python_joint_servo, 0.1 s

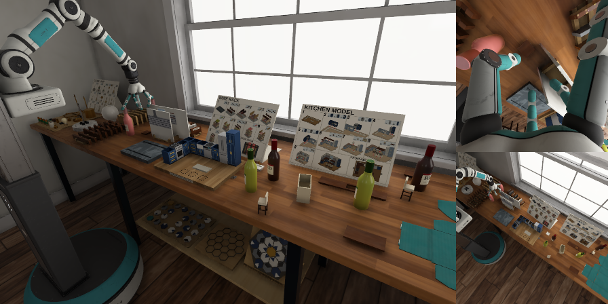R joints -6 48 93 -2 34 103, 654 61 199, 9 -1 -100, -9 -100 0, 72, tips 0 -44 147, 113 -37 129, 26 35 147, -26 36 147, -111 -36 131. Torso joints 867. Base. Camera -284 -1329 614, 71 54 -45, 58 -81 -6
arm.servo_j([-0.110, 0.839, 1.621, -0.037, 0.595, 1.799])
arm.gripper.move(0.072)
arm.move_thumb(0.000, -0.044, 0.147)
arm.move_index(0.113, -0.037, 0.129)
arm.move_middle(0.026, 0.035, 0.147)
arm.move_ring(-0.026, 0.036, 0.147)
arm.move_little(-0.111, -0.036, 0.131)
torso.move(0.867)
base.move(0.000, 0.000, 0.000)

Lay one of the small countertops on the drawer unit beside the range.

arm.servo_j([-0.109, 0.846, 1.618, -0.032, 0.594, 1.799])
arm.move_index(0.113, -0.036, 0.129)
arm.move_middle(0.026, 0.036, 0.146)
arm.move_little(-0.114, -0.037, 0.128)
